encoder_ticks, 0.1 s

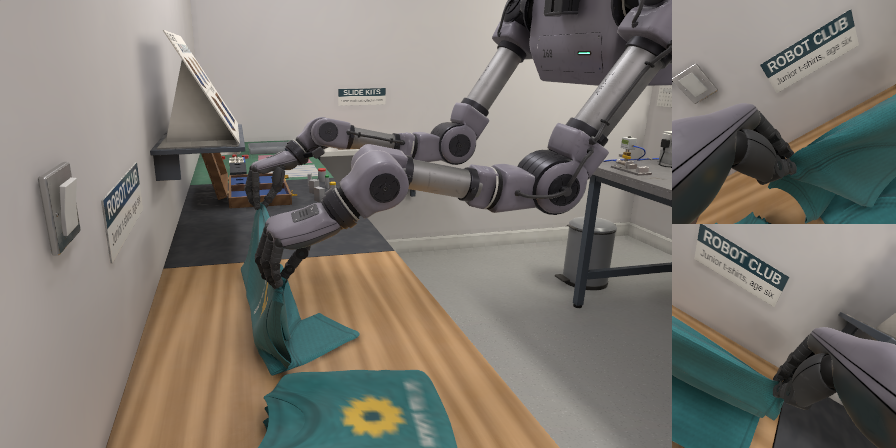R joints 27 -2 76 9 -49 -2, 687 -219 170, 28 16 -95, 96 3 29, 0, tips 14 37 124, 21 52 126, 5 52 126, -11 47 122, -28 49 109. L joints 26 -4 77 3 -49 2, 683 209 172, 28 -15 -95, -96 -2 -28, 1, tips 15 -35 125, 21 -52 126, 5 -52 126, -11 -48 122, -28 -49 109. Torso joints 566. Base. Camera 732 987 501, -18 -94 -31, -98 19 -1
2354,2023,2908,2145,1491,2024,0,14,37,124,21,52,126,5,52,126,-11,47,122,-28,49,109,2344,1999,2922,2085,1489,2069,1,15,-35,125,21,-52,126,5,-52,126,-11,-48,122,-28,-49,109,566,0,0,2048

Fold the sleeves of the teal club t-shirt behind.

2332,2024,2916,2153,1518,2018,0,19,69,109,20,32,117,5,41,120,-10,48,122,-28,49,109,2320,2000,2931,2090,1514,2064,0,19,-72,109,19,-32,117,5,-41,120,-10,-47,122,-28,-49,109,566,0,0,2048
